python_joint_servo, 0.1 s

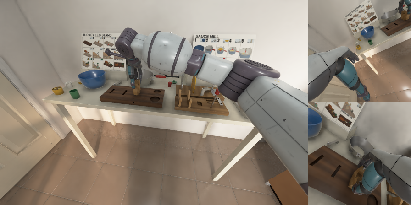R joints 127 14 -79 84 57 -94 75, 855 112 111, -6 2 -100, 99 -16 -6, 67, tips 22 13 153, 34 99 155, 9 100 154. L joints 23 71 65 107 82 -106 0, 469 690 239, 0 0 -100, -100 0 0, 119, tips 21 14 152, 30 -130 154, 6 -130 154. Torso joints 281. Base. Head 0 36. Camera 265 0 395, 80 0 -59, 0 -100 0
right.servo_j([2.219, 0.238, -1.379, 1.467, 0.993, -1.632, 1.318])
right.gripper.move(0.067)
right.move_thumb(0.022, 0.013, 0.153)
right.move_index(0.034, 0.099, 0.155)
right.move_middle(0.009, 0.100, 0.154)
left.servo_j([0.405, 1.234, 1.134, 1.874, 1.429, -1.855, -0.005])
left.gripper.move(0.119)
left.move_thumb(0.021, 0.014, 0.152)
left.move_index(0.030, -0.130, 0.154)
left.move_middle(0.006, -0.130, 0.154)
torso.move(0.281)
base.move(0.000, 0.000, 0.000)
head.move(-0.001, 0.637)

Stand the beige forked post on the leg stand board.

right.servo_j([2.209, 0.240, -1.381, 1.473, 0.983, -1.627, 1.323])
right.gripper.move(0.052)
right.move_thumb(0.022, 0.021, 0.153)
right.move_index(0.033, 0.095, 0.154)
right.move_middle(0.009, 0.096, 0.154)
left.servo_j([0.405, 1.233, 1.135, 1.874, 1.429, -1.855, -0.005])
head.move(0.001, 0.637)
